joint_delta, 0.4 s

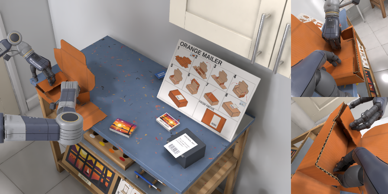R joints 34 78 -103 78 84 -30 -40, 593 -70 801, 40 -7 -91, 23 97 2, 0, tips 16 37 125, 23 52 126, 6 49 123, -10 43 56, -22 42 51. L joints 25 49 -35 68 69 -89 -59, 556 115 845, 0 -15 -99, -25 96 -15, 79, tips 15 1 124, 24 -94 125, 6 -93 125, -10 -41 66, -22 -39 59. Torso joints 507. Base. Camera -202 -1172 2039, 56 48 -68, 65 -76 0

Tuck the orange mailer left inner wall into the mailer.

R494490494482503500485500t500519493i498492497m500498500r499500501l501499501 L461552540299615460262499t500500500i500500500m500500500r500500500l500500500 T499 B500500500
